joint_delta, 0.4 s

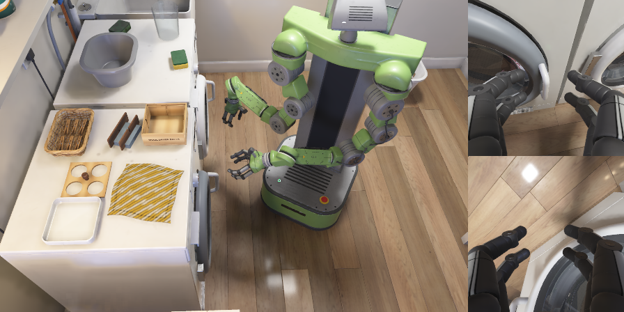R joints 104 -32 44 91 136 126 41, 9 -482 421, 0 -3 -100, 99 -17 0, 50, tips 18 -33 146, 18 33 147, -18 33 147, -18 -33 146. L joints -48 -15 37 88 42 -61 79, 389 -273 590, 29 -84 -46, -94 -33 0, 57, tips 18 37 146, 18 -37 146, -18 -36 146, -18 37 147. Torso joints 354. Base. Camera 1237 178 1914, -54 -29 -79, -47 88 0

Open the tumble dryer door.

R500500500500500500500501t500500500i500500500m500500500r500499501 L413472464467259624671501t500500500i500500500m500500501r500500500
